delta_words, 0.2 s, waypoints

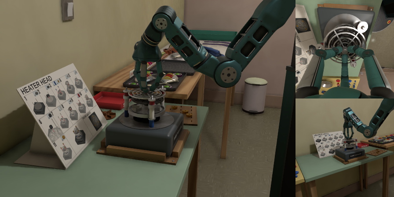R 0 309 1117, 0 100 0, 72 0 -69, 17, tips 0 -17 153, 15 9 153, -14 8 153. Base. Camera 517, 0 30 95, 100 -1 0

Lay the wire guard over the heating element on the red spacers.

R right 5 up 18 away 12 cw 3 open 12t500491499i507504499m492504499 B500500500
